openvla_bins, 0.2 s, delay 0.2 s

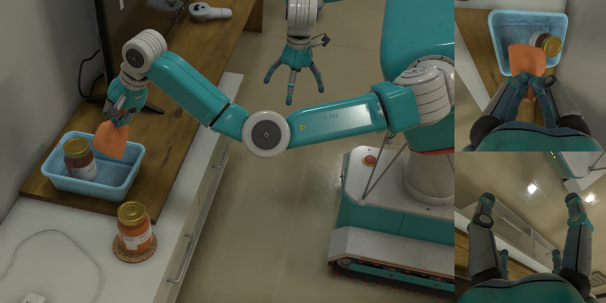R 175 -177 1519, -1 72 69, -25 67 -70, 126, tips 0 -73 123, 72 0 123, 0 72 123, -72 0 123. L -246 -72 1290, -39 59 70, -81 14 -57, 0, tips 0 3 122, 7 0 126, 0 -10 120, -8 0 121. Camera 1440, 1 -72 -69

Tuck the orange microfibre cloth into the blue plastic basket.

128 128 128 128 128 128 255 128 128 128 128 128 128 128 128 128 128 128 128 128 147 140 128 129 130 0 128 128 128 128 128 128 128 128 128 128 128 128
